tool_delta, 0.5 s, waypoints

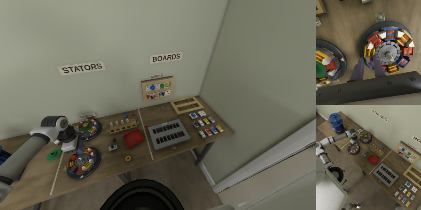R -414 585 279, 0 100 1, 32 1 -95, 24. Base. Camera 643, 0 68 73, 100 0 0

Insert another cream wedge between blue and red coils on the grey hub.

R519481460500500500500 B500500500
